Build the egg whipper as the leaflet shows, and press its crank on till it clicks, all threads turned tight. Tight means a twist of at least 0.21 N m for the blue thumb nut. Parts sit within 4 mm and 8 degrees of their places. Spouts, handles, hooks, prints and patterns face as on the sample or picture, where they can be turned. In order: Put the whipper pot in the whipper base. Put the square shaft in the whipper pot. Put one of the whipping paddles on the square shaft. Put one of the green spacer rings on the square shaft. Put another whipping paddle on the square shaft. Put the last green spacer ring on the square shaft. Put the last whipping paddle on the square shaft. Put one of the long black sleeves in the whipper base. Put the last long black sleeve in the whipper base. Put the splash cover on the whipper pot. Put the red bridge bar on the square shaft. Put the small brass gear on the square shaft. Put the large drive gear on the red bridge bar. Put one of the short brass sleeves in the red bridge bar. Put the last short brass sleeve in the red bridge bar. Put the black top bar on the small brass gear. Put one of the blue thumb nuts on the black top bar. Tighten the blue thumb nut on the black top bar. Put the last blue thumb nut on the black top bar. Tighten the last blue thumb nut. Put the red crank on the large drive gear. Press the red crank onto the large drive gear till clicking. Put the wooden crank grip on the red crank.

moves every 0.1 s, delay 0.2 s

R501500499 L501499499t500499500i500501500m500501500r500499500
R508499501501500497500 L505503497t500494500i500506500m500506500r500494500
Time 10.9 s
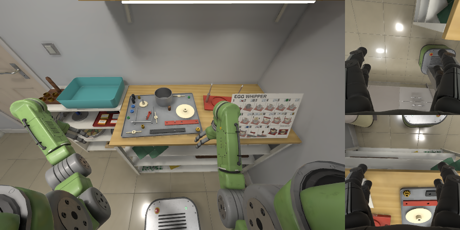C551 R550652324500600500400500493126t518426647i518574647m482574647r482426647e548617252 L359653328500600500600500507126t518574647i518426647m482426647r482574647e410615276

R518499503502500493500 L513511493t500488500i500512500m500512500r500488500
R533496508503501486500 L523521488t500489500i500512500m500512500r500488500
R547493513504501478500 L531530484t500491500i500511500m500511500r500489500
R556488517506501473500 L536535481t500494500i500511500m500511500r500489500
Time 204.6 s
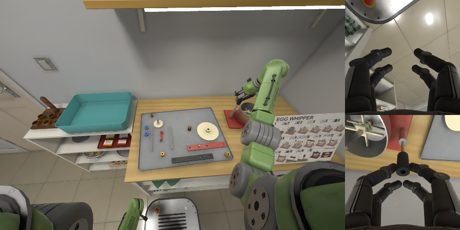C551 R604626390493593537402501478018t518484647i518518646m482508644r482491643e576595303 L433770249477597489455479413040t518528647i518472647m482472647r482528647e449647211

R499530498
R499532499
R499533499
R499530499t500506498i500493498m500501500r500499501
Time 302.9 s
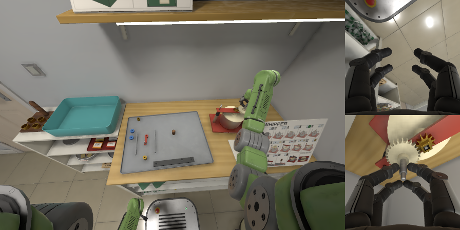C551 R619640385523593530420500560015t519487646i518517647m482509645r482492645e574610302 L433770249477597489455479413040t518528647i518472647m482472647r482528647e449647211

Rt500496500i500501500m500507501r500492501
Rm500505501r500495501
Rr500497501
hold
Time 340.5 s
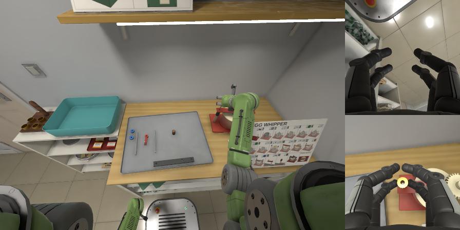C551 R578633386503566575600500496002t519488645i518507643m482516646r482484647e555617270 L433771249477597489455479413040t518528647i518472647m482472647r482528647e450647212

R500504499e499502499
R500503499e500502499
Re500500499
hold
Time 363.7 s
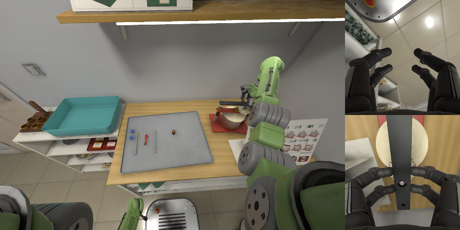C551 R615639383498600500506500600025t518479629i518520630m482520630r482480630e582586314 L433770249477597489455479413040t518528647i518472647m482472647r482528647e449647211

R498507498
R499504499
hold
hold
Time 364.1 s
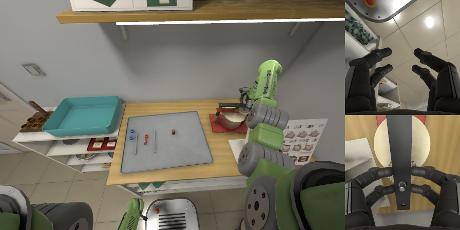C551 R615643383498600500506500600025t518479629i518520630m482520630r482480630e582588314 L433770249477597489455479413040t518528647i518472647m482472647r482528647e449647211

hold
R498503498
R498506498
hold
R499499499
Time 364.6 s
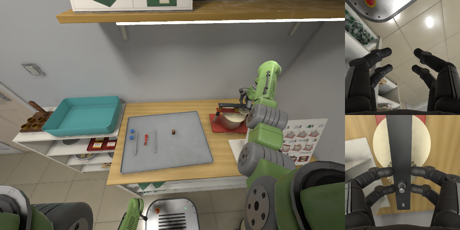C551 R615645383498600500506500600025t518479629i518520630m482520630r482480630e582589314 L433770249477597489455479413040t518528647i518472647m482472647r482528647e449647211

R499497499
hold
R499501498
R499505498
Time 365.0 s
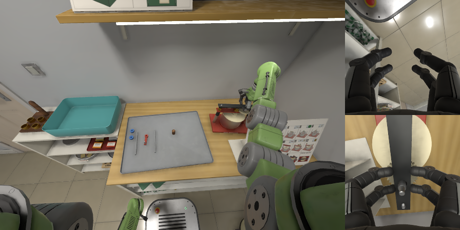C551 R615645383498600500506500600025t518479629i518520630m482520630r482480630e582589314 L433770249477597489455479413040t518528647i518472647m482472647r482528647e449647211

R499505498
R499501499
hold
hold
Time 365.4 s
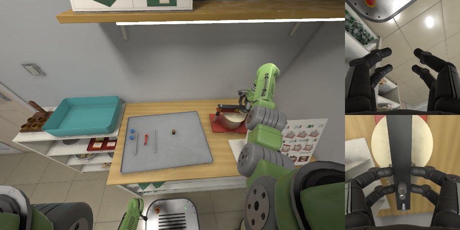C551 R615647383498600500506500600025t518479629i518520630m482520630r482480630e581590313 L433770249477597489455479413040t518528647i518472647m482472647r482528647e449647211

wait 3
R499499499
R499500499
R499501499500499499500t500504498i500492496m500492497r500508497
Rt500502499i500497499m500497499r500503499
Rt500499500i500501500m500501500r500499500
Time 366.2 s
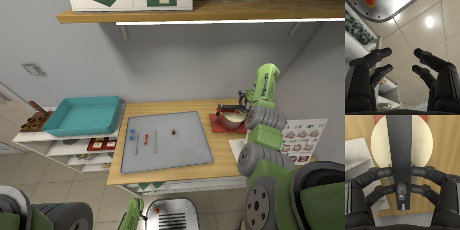C551 R615647383499600500506500600025t518479629i518520630m482520630r482479630e581590314 L433770249477597489455479413040t518528647i518472647m482472647r482528647e449647211

Rt500499500i500501500
Rt500498500i500502500m500502500r500499500
Rt500498500i500502500m500502500r500498500
Rt500494501i500506500m500505500r500495500
Rt500496500m500505500r500494500
Rt500497500r500496500
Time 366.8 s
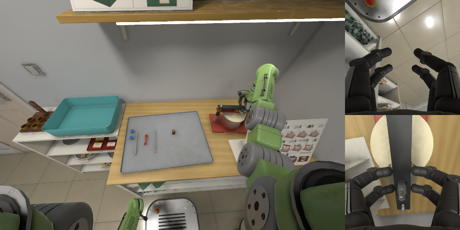C551 R615647383499600500505500600031t518476629i518523630m482523630r482477630e581590314 L433770249477597489455479413040t518528647i518472647m482472647r482528647e449647211

Rt500499500
Rt500500501
hold
hold
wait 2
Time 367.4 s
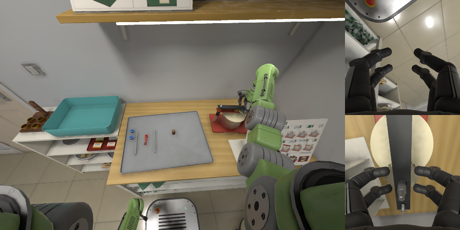C551 R615647383499600500505500600039t518472631i518528630m482528630r482472630e581590314 L433770249477597489455479413040t518528647i518472647m482472647r482528647e449647211

hold
R499490498
R499482498
R499487499
R499498499
R499497498
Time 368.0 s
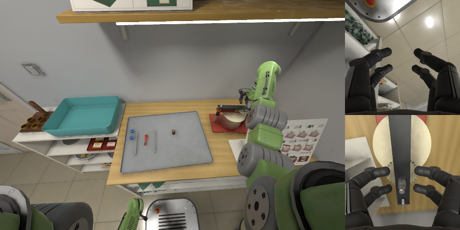C551 R615643383499600500505500600039t518472631i518528630m482528630r482472630e581588314 L433770249477597489455479413040t518528647i518472647m482472647r482528647e449647211

R499488499
R499483499
R499483498
R499489498
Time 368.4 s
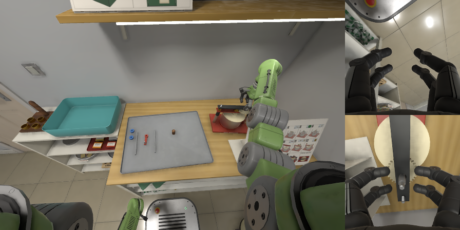C551 R615640383499600500505500600039t518472631i518528630m482528630r482472630e581586314 L433770249477597489455479413040t518528647i518472647m482472647r482528647e449647211

hold
hold
hold
Rt500498502i500502503m500502503r500498503
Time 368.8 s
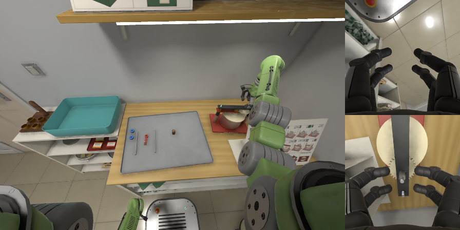C551 R615637383499600500505500600039t518472631i518528630m482528630r482472630e582584314 L433770249477597489455479413040t518528647i518472647m482472647r482528647e449647211

Rt500489510i500512511m500512511r500488511
Rt500474516i500528517m500528517r500472517
Rt500463514i500535514m500535514r500465514
Rt500468506i500530506m500530506r500470506
Rt500479500i500521500m500521500r500480500
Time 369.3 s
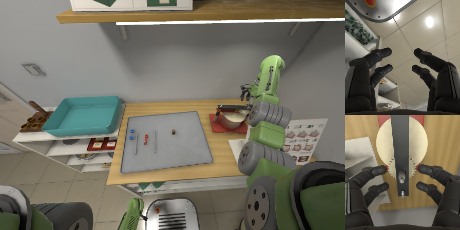C551 R615637383499600500505500600076t518454644i518547645m482547644r482453644e582584314 L433770249477597489455479413040t518528647i518472647m482472647r482528647e449647211

hold
Rt500496499r500495499
Rm500501500
R496494497t500508500i500494500m500494500r500506500
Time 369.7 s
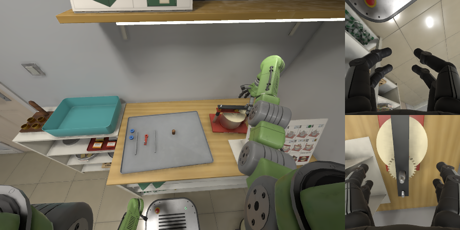C551 R615637383499600500505500600126t519427647i518574647m482574647r482427647e582584314 L433770249477597489455479413040t518528647i518472647m482472647r482528647e449647211

R492486496501499500500t500513500i500488500m500488500r500512500
R479483492501497501500t500512500i500489500m500489500r500512500e489504493
R460488486501494501500t500508500i500489500m500489500r500511500e479515486
R445496482501492501500t500505500i500489500m500489500r500511500
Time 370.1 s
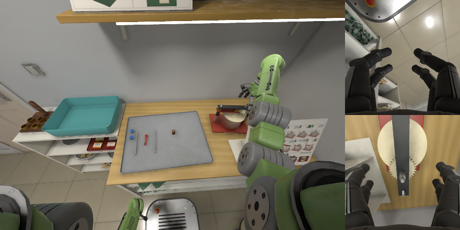C551 R613634382499600501504499600113t519436647i518565647m482566647r482435647e579585312 L433770249477597489455479413040t518528647i518472647m482472647r482528647e449647211

R438502481502490501500t500504500i500489500m500489500r500512500
R437505481502488502500t500505500i500489500m500489500r500511500
R438506481502487502500t500506500i500489500m500489500r500511500
R438507482503484502500t500507500i500489500m500489500r500512500
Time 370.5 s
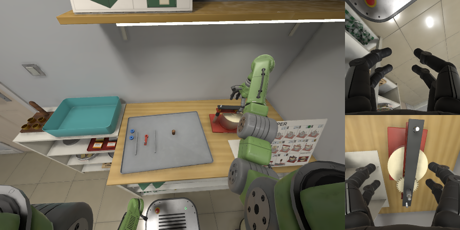C551 R591634376498600504492496600093t519443647i518553647m482553647r482448647e566594302 L433771249477597489455479413040t518528647i518472647m482472647r482528647e450647211

R438508482503482502500t500508500i500489500m500489500r500512500
R438508483504479502500t500509500i500488500m500488500r500512500
R437508485505477502500t500509500i500488500m500488500r500512500
R437508486506474502500t500509500i500490500m500490500r500505500
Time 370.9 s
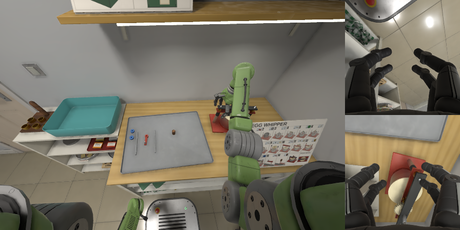C551 R566636369495600508469490595072t519452647i518540647m482540647r482462647e555602291 L433771249477597489455479413040t518528647i518472647m482472647r482528647e450647212

R437508487507472502500t500510500i500495500m500495500r500505500
R437508488509470501500t500512500i500496500m500496500
R437508489510469500500t500502499i500495499m500495499r500505499
R437508491510469499500t500505498i500488497m500488497r500511497
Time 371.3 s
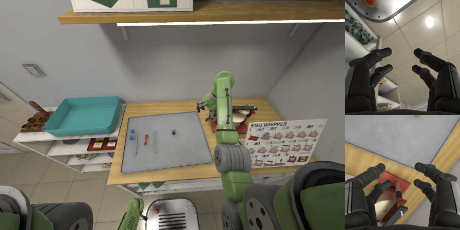C551 R540640364489598515437481576050t519464647i518530647m482530647r482470647e546610282 L434771249477597489455479413040t518528647i518472647m482472647r482528647e450647212

R437508492511469498500t500504500i500500499m500499500r500501500
R437508494512468498500t500507499i500495499m500495499r500505499e483523493 Le500501500
R438508495512469497500t500500501i500506501m500506501r500495501
R438507497512471497500t500500501i500504501
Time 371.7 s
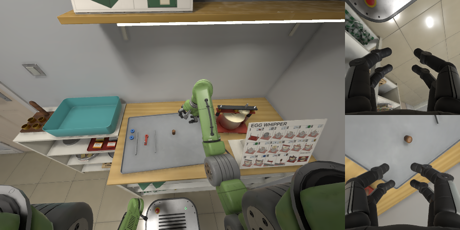C551 R514643361483596524411475537037t518471646i518524645m482523646r482476646e539619278 L434771249477597489455479413040t518528647i518472647m482472647r482528647e450647212

R438507498513472496500
R438507499513474496500t500501500
R438507500512476496500
R437507501511479496500
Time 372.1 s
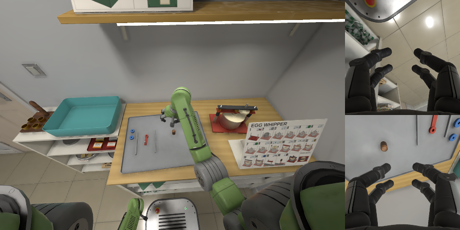C551 R487646360477592532403478493040t518472647i518527646m482528646r482473646e531624278 L434771249477597489455479413040t518528647i518472647m482472647r482528647e450647212

R438507503510482496500
R438508504509484497500
R439509504508486497500
R440513505507488497500
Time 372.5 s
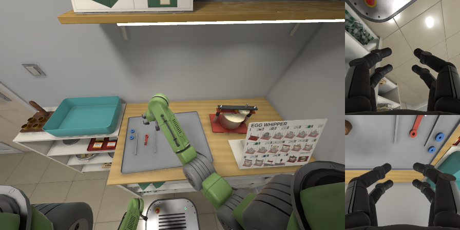C551 R461649361473588538408488462040t518472647i518528646m482528646r482472646e519623281 L434771249477597489455479413040t518528647i518472647m482472647r482528647e450647212

R441518505506490498500
R449525505506492499500
R461530504505493499500
R476530502504495499500
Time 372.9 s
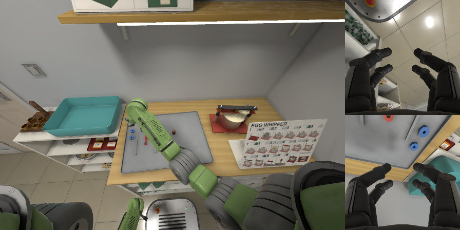C551 R436656363470586541416496446040t518472647i518528646m482528646r482472646e507619285 L434771249477597489455479413040t518528647i518472647m482472647r482528647e450647212

R489525501502497500500
R498517500501498500500
hold
hold
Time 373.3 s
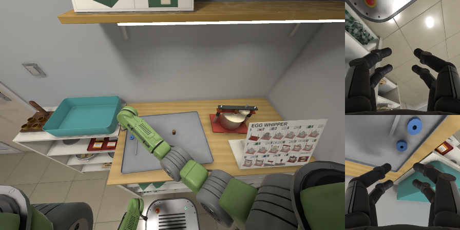C551 R426668364469585542420500440040t518472647i518528646m482528646r482472646e503619285 L434771249477597489455479413040t518528647i518472647m482472647r482528647e450647212

hold
hold
hold
hold
R503499500
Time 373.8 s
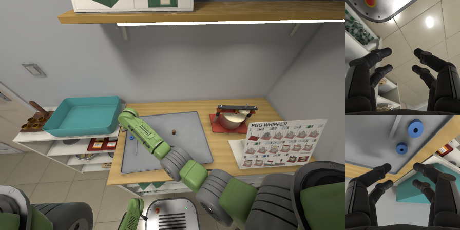C551 R426669364468585542420500440040t518472647i518528646m482528646r482472646e503619286 L434771249477597489455479413040t518528647i518472647m482472647r482528647e450647212

hold
hold
hold
R497506504
R493512508
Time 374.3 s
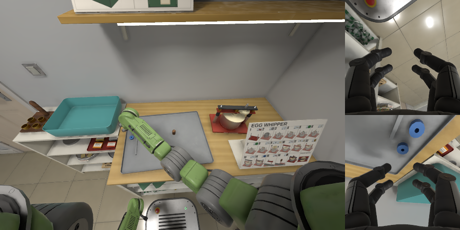C551 R427669365468585542420500440040t518472647i518528646m482528646r482472646e503619286 L434771249477597489455479413040t518528647i518472647m482472647r482528647e450647212

R495513507
R499513502501501501500
R501522500
R500529499
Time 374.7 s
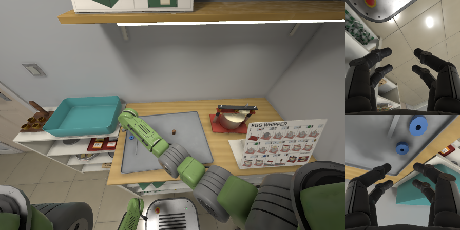C551 R425673367469585542420500440040t518472647i518528646m482528646r482472646e501617288 L434771249477597489455479413040t518528647i518472647m482472647r482528647e450647212

R500525500
R501517499
R501507499
hold
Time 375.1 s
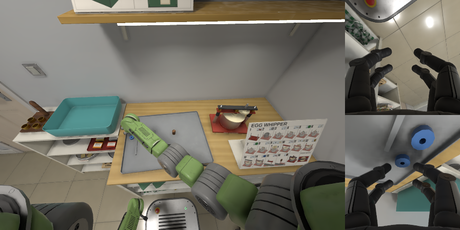C551 R424684368468584543419500441040t518472647i518528646m482528646r482472646e500618289 L434771249477597489455479413040t518528647i518472647m482472647r482528647e450647212

R501499499
Rt500503500i500498500m500498500r500502500
Rt500505500i500495500m500492500r500504500
Rt500505500m500496500
Rt500505500i500495500m500496500r500504500
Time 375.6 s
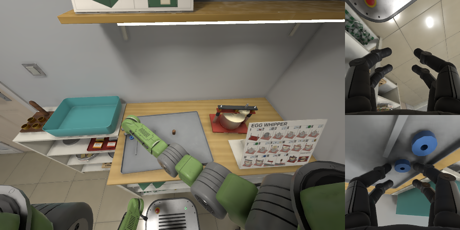C551 R424685367468584543419500441036t518475647i518526646m482526646r482474646e500618289 L434771249477597489455479413040t518528647i518472647m482472647r482528647e450647212

Rt500505500i500496500m500496500r500504500
Ri500496500r500504500
Ri500496500m500496500r500504500
Rt500502499i500497499m500498499r500502499
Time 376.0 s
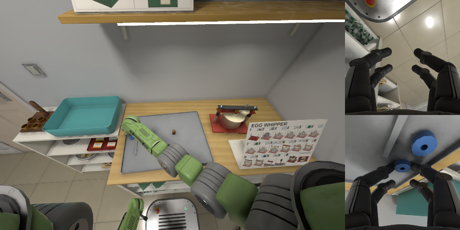C551 R424685367468584543419500441026t519480647i518522647m482521646r482479646e500618289 L434771249477597489455479413040t518528647i518472647m482472647r482528647e450647212

Rt500506498i500492497m500494498r500506498
Ri500492497m500494498
Rt500507498i500491498m500494499r500505499
Ri500492498m500497499
R501498499
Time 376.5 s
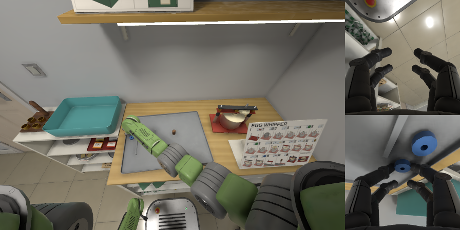C551 R424685367468584543419500441024t519481646i518520646m482515645r482484644e500618289 L434771249477597489455479413040t518528647i518472647m482472647r482528647e450647212

R501493499t500505498i500493498m500501500r500499500
R501485499t500503499i500495499m500503501r500497501
R501473499
R501470499
